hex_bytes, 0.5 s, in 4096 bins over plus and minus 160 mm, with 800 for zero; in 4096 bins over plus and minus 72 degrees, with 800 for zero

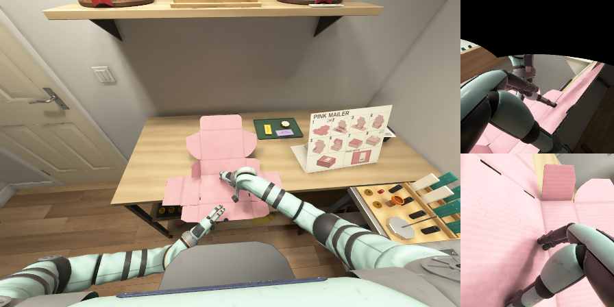R -6 666 373, 9 98 16, -78 -3 62, 81, tips 12 -12 103, 18 89 104, 3 90 105. L -52 651 202, 50 64 58, -42 77 -49, 81, tips 13 11 103, 18 -86 105, 4 -90 106. Base. Head -4 49. Camera 677, 0 76 64, 100 0 0

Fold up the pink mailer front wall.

7FD7FD80180080080014680581980D80080080080080080072B6BC7E07F77FB807000800800800800800800800800800800800800800800
